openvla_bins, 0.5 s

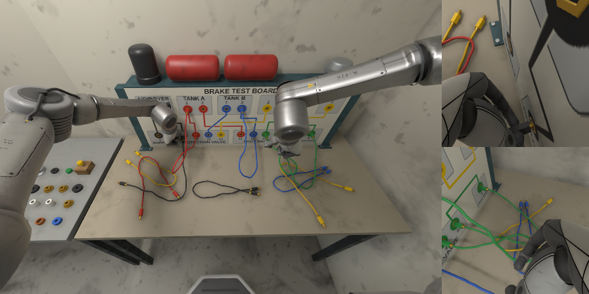R 194 3 624, -36 25 90, 92 26 30, 12, tips 16 31 123, 18 71 124, 7 47 80, -11 44 71. L -191 -43 870, 55 15 82, 77 -48 -42, 0, tips 18 -39 122, 19 -63 123, 7 -49 68, -11 -46 60. Base. Head -1 47. Camera 703, 0 -68 -73

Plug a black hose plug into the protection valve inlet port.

128 128 128 128 128 128 29 128 128 128 128 128 128 128 128 128 128 128 128 128 125 132 128 128 128 0 126 128 129 128 128 127 128 128 128 128 128 128 128 128 128 128 128
